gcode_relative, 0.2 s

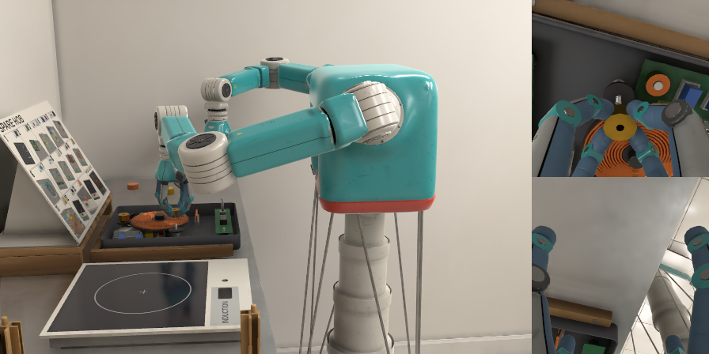R 391 -300 927, -1 1 -100, -93 37 1, 126, tips 0 -73 123, 72 0 123, 0 72 123, -72 0 123. L 459 62 892, 1 0 -100, 40 92 0, 20, tips 0 16 123, 17 0 123, 0 -17 122, -17 0 123. Base. Camera 215 1383 1296, 2 -97 -24, -100 -2 0

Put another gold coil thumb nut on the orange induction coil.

T2 G91 G1 X0.2 Y-3.2 Z-2.2 A0.0 B0.0 C0.0 S5.2
